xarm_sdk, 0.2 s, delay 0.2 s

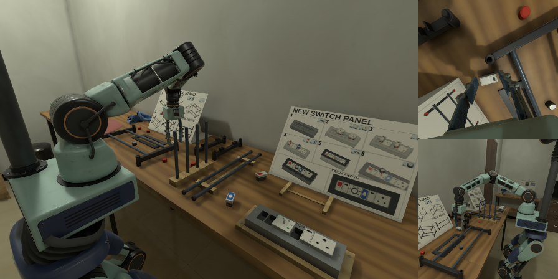R 531 263 42, -1 0 -100, -97 22 1, 58. Base. Camera -124 -544 445, 71 61 -36, 65 -76 1
arm.set_servo_cartesian([530.9, 263.2, 42.2, 179.6, -0.2, -103.0])
arm.set_gripper_position(356)
base.move(0.0, 0.0, 0.0)

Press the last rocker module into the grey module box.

arm.set_servo_cartesian([531.1, 263.1, 42.6, 179.6, -0.1, -103.0])
arm.set_gripper_position(207)
base.move(0.0, -0.1, 0.0)
